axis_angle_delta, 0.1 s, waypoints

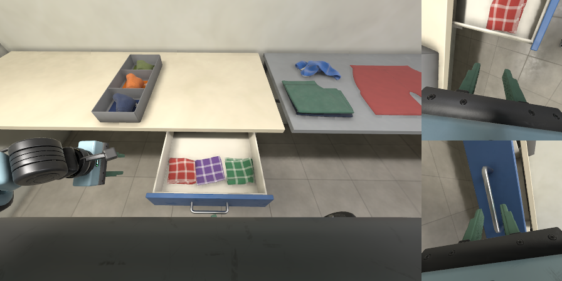R 254 -13 725, 89 31 -33, 35 0 94, 32. L 393 296 907, 43 -13 -89, -90 -1 -44, 43. Base. Head 0 54. Camera 163 0 1352, 59 0 -81, 0 -100 0

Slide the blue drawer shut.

right position: 0.3 0.1 -0.2; rotation: -0.31 0.95 -0.01 0.2
left position: 0.0 0.0 0.0; rotation: -0.21 0.97 0.10 0.7
base: 0.0 0.0 0.0
head: 0.0 -0.7
